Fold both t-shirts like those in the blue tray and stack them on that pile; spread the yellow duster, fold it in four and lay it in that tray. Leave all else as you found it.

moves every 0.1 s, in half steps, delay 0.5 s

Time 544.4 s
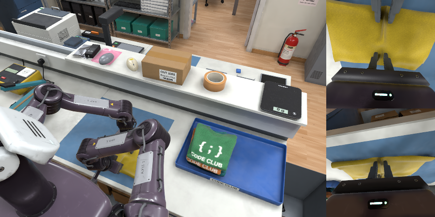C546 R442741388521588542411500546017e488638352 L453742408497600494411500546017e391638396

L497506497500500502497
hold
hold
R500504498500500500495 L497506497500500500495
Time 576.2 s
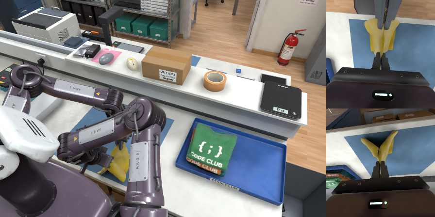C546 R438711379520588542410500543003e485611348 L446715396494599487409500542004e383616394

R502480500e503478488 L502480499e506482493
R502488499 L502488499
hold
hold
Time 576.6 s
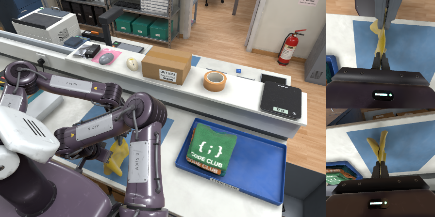C546 R438703379520588542410500543003e485603345 L446707397494599487409500542004e382612393

hold
hold
hold
hold
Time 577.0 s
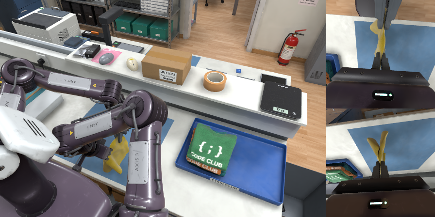C546 R438700380520588542410500543003e485599343 L447703397494599487409500542004e382608392

hold
hold
hold
hold
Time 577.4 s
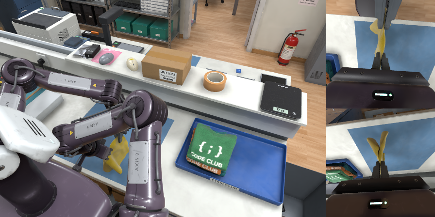C546 R439700380520588542410500543003e485599343 L447703397494599487409500542004e382608392

hold
hold
hold
hold
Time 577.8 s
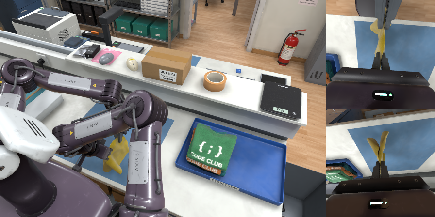C546 R439700380520588542410500543003e485599343 L447703397494599487409500542004e382608392

hold
hold
hold
hold
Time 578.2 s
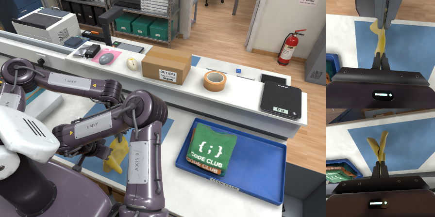C546 R438700380520588542410500543003e485599343 L447703397494599487409500542004e382608392

R507496496500492500500 L503496497500494500500
R514496493500486500500 L505496497500486500500
R523494491500480498500 L509494496500480498500
R527492492500476498500 L511492497500476498500
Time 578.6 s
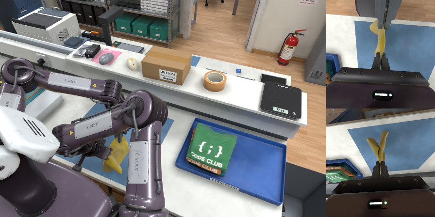C546 R438700380520588542410500543003e485599343 L447703397494599487409500542004e382608392

R529492493500474498500 L511492497500474498500
R529492491499472498500 L511492497500472498500
R531492491499470498500 L511492497499470498500
R531490491499470498500 L510492494499470498500
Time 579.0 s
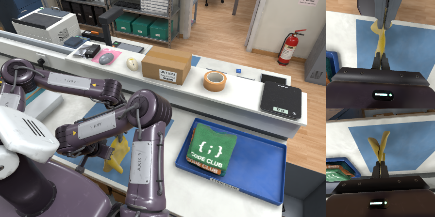C546 R440699379518588544407501536003e488598342 L447703397495599487407500536004e382609392

R531490493500470498500 L512490495501470496500
R533492494500470498500e562492468 L512490495501468496500
R534492494500468498500 L512490493500468498500
R533490494500468498500 L512492493500470498500
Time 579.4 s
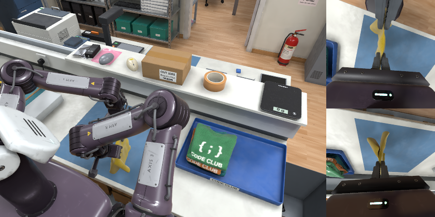C546 R447698378510588546401503516003e499596339 L450701397500599486401502516004e380610393

R532490496500468498500 L512492493501470496500
R534492496501470496500 L511492490501470496500
R532492496501470496500 L511490490500468498500
R532490498500470498500 L511490490500468498500
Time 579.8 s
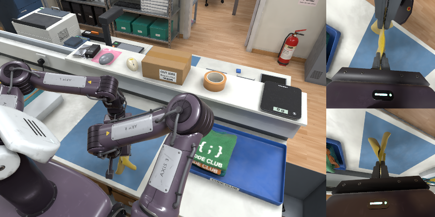C546 R454696377501588547400504493003e512594333 L452700397506599487400505492004e377612393

R531490500500468498500 L513490491501470496500e502498499
R531490500501468496500 L513490491501470496500
R531492500501470496500 L511492488502470499500
R529494501502468499500e536512458 L511494488502470499500
